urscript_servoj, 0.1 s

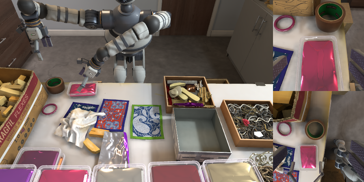R joints 159 68 68 93 -72 -111 -70, 373 -402 231, 0 0 -100, -100 -9 0, 120. L joints 132 -13 58 72 -36 -27 150, 416 -244 70, 4 -64 -77, -100 -6 0, 120. Torso joints 386. Camera 1201 78 749, -73 -1 -68, -1 100 0
servoj([2.7681, 1.1863, 1.1839, 1.6157, -1.2503, -1.9445, -1.2255]) # right
rq_move(1) # right
servoj([2.3023, -0.2248, 1.0163, 1.2645, -0.6295, -0.4762, 2.6219]) # left
rq_move(0) # left
set_torso([0.386])

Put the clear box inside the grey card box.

servoj([2.7645, 1.1867, 1.1819, 1.6177, -1.2507, -1.9415, -1.2249]) # right
servoj([2.2285, -0.2292, 1.0056, 1.2536, -0.7015, -0.4433, 2.6405]) # left
set_torso([0.387])
